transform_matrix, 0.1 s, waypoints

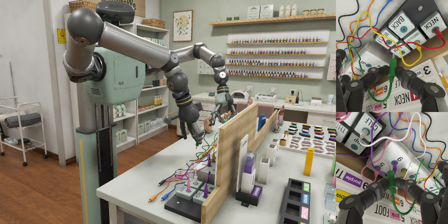R 574 -116 1024, 27 24 -93, -76 65 -5, 5, tips 0 -13 144, 23 78 145, 0 10 146, -23 86 142. L 582 213 1017, 27 -27 -92, 76 64 4, 5, tips 0 13 144, 23 -78 145, 0 -10 146, -23 -78 145. Base. Camera 915 -890 1323, -51 83 -23, 85 53 1
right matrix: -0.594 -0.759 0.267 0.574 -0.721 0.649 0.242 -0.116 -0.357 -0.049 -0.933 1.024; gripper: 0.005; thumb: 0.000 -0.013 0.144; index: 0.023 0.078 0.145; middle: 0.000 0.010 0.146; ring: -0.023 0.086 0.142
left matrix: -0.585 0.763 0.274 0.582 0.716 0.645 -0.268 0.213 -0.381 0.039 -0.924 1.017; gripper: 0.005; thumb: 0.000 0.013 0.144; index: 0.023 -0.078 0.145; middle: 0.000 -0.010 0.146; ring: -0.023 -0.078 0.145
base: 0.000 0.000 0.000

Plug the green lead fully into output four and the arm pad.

right matrix: -0.550 -0.758 0.351 0.632 -0.647 0.652 0.394 -0.075 -0.528 -0.010 -0.849 1.026; gripper: 0.000; thumb: 0.000 0.011 0.132; middle: 0.000 -0.025 0.124; ring: -0.023 0.090 0.140
left matrix: -0.532 0.766 0.361 0.647 0.631 0.643 -0.434 0.192 -0.564 -0.003 -0.826 1.014; gripper: 0.000; thumb: 0.000 -0.012 0.131; index: 0.023 -0.079 0.145; middle: 0.000 0.025 0.123; ring: -0.023 -0.079 0.145
